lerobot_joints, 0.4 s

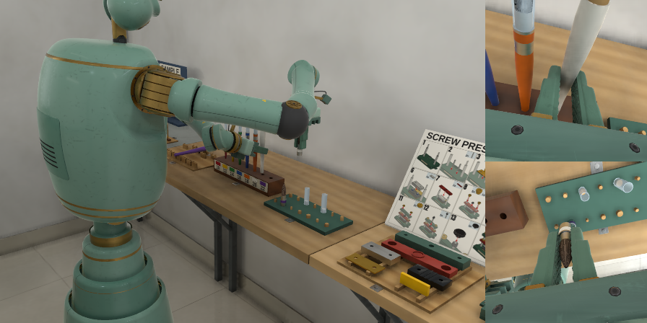R joints 80 48 -64 97 126 -130 -89, 510 -276 201, 0 0 -100, 1 -100 0, 12. L joints 73 -7 -102 90 41 -122 -35, 502 -106 139, 93 1 -37, 1 -100 0, 14. Torso joints 324. Base. Camera -523 -1304 647, 58 74 -33, 79 -62 1
{"right_j1.pos": 80.1, "right_j2.pos": 47.8, "right_j3.pos": -64.4, "right_j4.pos": 96.8, "right_j5.pos": 126.5, "right_j6.pos": -129.9, "right_j7.pos": -88.6, "right_grip.pos": 11, "left_j1.pos": 72.6, "left_j2.pos": -7.3, "left_j3.pos": -102.4, "left_j4.pos": 90.3, "left_j5.pos": 40.6, "left_j6.pos": -122.5, "left_j7.pos": -35.2, "left_grip.pos": 13, "t1.pos": 324.1, "forward.pos": 0.0, "left.pos": 0.0, "turn_left.pos": 0.0}

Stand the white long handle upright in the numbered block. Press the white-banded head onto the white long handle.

{"right_j1.pos": 80.1, "right_j2.pos": 47.8, "right_j3.pos": -64.3, "right_j4.pos": 96.8, "right_j5.pos": 126.5, "right_j6.pos": -129.9, "right_j7.pos": -88.6, "right_grip.pos": 0, "left_j1.pos": 73.1, "left_j2.pos": -7.0, "left_j3.pos": -102.8, "left_j4.pos": 89.8, "left_j5.pos": 40.4, "left_j6.pos": -120.8, "left_j7.pos": -35.9, "left_grip.pos": 0, "t1.pos": 324.1, "forward.pos": 0.0, "left.pos": 0.0, "turn_left.pos": 0.0}
